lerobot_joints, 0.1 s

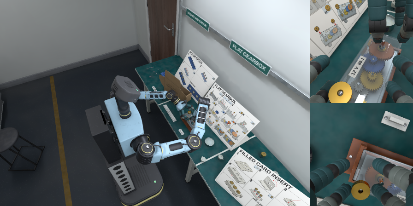R joints 76 13 -71 65 74 -105 -61, 532 -72 101, -13 -5 -99, -35 94 0, 26, tips 19 -21 131, 19 21 131, -19 21 131, -19 -21 131. L joints 28 32 -37 103 68 -52 60, 535 23 88, 38 -76 -53, -90 -45 0, 75, tips 19 45 131, 19 -46 131, -19 -40 132, -19 39 132. Torso joints 661. Base. Camera -24 -658 1259, 24 60 -76, 91 -42 -4
{"right_j1.pos": 75.7, "right_j2.pos": 12.8, "right_j3.pos": -71.3, "right_j4.pos": 64.9, "right_j5.pos": 74.4, "right_j6.pos": -104.7, "right_j7.pos": -61.1, "right_grip.pos": 23, "right_thumb_x.pos": 18.9, "right_thumb_y.pos": -21.4, "right_thumb_z.pos": 131.0, "right_index_x.pos": 18.6, "right_index_y.pos": 21.0, "right_index_z.pos": 131.0, "right_middle_x.pos": -18.6, "right_middle_y.pos": 20.9, "right_middle_z.pos": 131.0, "right_ring_x.pos": -18.6, "right_ring_y.pos": -20.9, "right_ring_z.pos": 131.1, "left_j1.pos": 28.4, "left_j2.pos": 31.6, "left_j3.pos": -37.0, "left_j4.pos": 102.6, "left_j5.pos": 68.3, "left_j6.pos": -52.3, "left_j7.pos": 60.2, "left_grip.pos": 67, "left_thumb_x.pos": 19.0, "left_thumb_y.pos": 45.4, "left_thumb_z.pos": 131.5, "left_index_x.pos": 18.6, "left_index_y.pos": -45.8, "left_index_z.pos": 131.2, "left_middle_x.pos": -18.6, "left_middle_y.pos": -39.9, "left_middle_z.pos": 131.6, "left_ring_x.pos": -18.6, "left_ring_y.pos": 39.4, "left_ring_z.pos": 131.7, "t1.pos": 660.7, "forward.pos": 0.0, "left.pos": 0.0, "turn_left.pos": 0.0}

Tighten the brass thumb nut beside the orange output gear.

{"right_j1.pos": 75.1, "right_j2.pos": 13.2, "right_j3.pos": -70.5, "right_j4.pos": 65.7, "right_j5.pos": 74.4, "right_j6.pos": -104.4, "right_j7.pos": -56.5, "right_grip.pos": 15, "right_thumb_x.pos": 18.9, "right_thumb_y.pos": -16.4, "right_thumb_z.pos": 131.0, "right_index_x.pos": 18.6, "right_index_y.pos": 16.0, "right_index_z.pos": 131.0, "right_middle_x.pos": -18.6, "right_middle_y.pos": 15.9, "right_middle_z.pos": 131.0, "right_ring_x.pos": -18.6, "right_ring_y.pos": -15.9, "right_ring_z.pos": 131.1, "left_j1.pos": 28.1, "left_j2.pos": 31.7, "left_j3.pos": -37.1, "left_j4.pos": 103.1, "left_j5.pos": 67.4, "left_j6.pos": -52.0, "left_j7.pos": 61.1, "left_grip.pos": 67, "left_thumb_x.pos": 19.0, "left_thumb_y.pos": 45.6, "left_thumb_z.pos": 131.4, "left_index_x.pos": 18.6, "left_index_y.pos": -45.6, "left_index_z.pos": 131.2, "left_middle_x.pos": -18.6, "left_middle_y.pos": -25.1, "left_middle_z.pos": 130.5, "left_ring_x.pos": -18.6, "left_ring_y.pos": 25.6, "left_ring_z.pos": 130.8, "t1.pos": 660.6, "forward.pos": -0.1, "left.pos": 0.0, "turn_left.pos": 0.0}
